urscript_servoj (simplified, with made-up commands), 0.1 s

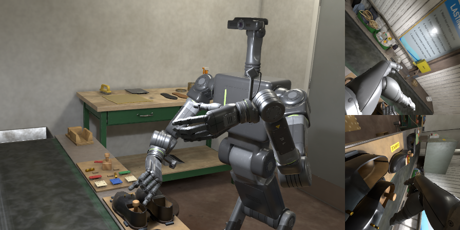R joints 36 13 -42 95 20 -58 -45, 572 -14 115, 72 -19 -67, 23 97 -2, 72, tips 15 -12 123, 15 105 124, 6 44 74, -10 40 66, -21 39 60. L joints 52 28 -1 94 66 -77 80, 589 213 445, 24 -96 -12, -92 -26 29, 96, tips 15 12 123, 21 -106 124, 4 -106 125, -13 -107 122, -28 -104 102. Torso joints 378. Base. Camera 1312 908 688, -67 -70 -24, -73 68 4
right: servoj([0.6349, 0.2268, -0.7393, 1.6622, 0.3477, -1.0071, -0.7930])
right: rq_move(64)
right: set_thumb([0.015, -0.012, 0.123])
right: set_index([0.015, 0.105, 0.124])
right: set_middle([0.006, 0.044, 0.074])
right: set_ring([-0.010, 0.040, 0.066])
right: set_little([-0.021, 0.039, 0.060])
left: servoj([0.9128, 0.4833, -0.0118, 1.6362, 1.1480, -1.3389, 1.3932])
left: rq_move(0)
left: set_thumb([0.015, 0.012, 0.123])
left: set_index([0.021, -0.106, 0.124])
left: set_middle([0.004, -0.106, 0.125])
left: set_ring([-0.013, -0.107, 0.122])
left: set_little([-0.028, -0.104, 0.102])
set_torso([0.378])
set_base([0.000, 0.000, 0.0000])

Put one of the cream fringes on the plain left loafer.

right: servoj([0.6437, 0.2544, -0.7203, 1.7241, 0.3801, -1.0644, -0.7824])
right: rq_move(102)
right: set_thumb([0.016, 0.001, 0.124])
right: set_index([0.015, 0.096, 0.125])
right: set_middle([0.006, 0.044, 0.075])
right: set_little([-0.021, 0.040, 0.059])
left: servoj([0.9128, 0.4832, -0.0120, 1.6370, 1.1477, -1.3391, 1.3938])
